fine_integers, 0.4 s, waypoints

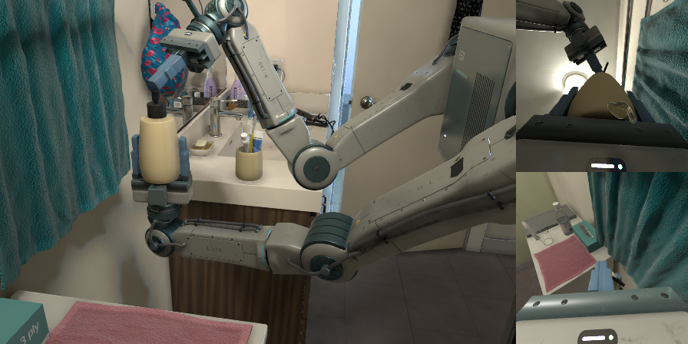R 686 18 432, 45 71 -54, 85 -53 1, 0. L 690 21 316, 0 0 100, 100 9 0, 79. Camera 381 760 597, 14 -91 -40, -99 -16 2
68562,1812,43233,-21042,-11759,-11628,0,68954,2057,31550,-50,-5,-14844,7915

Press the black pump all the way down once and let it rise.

68756,1932,45226,-21400,-11856,-11111,0,69016,2100,31452,19,-25,-14833,6896
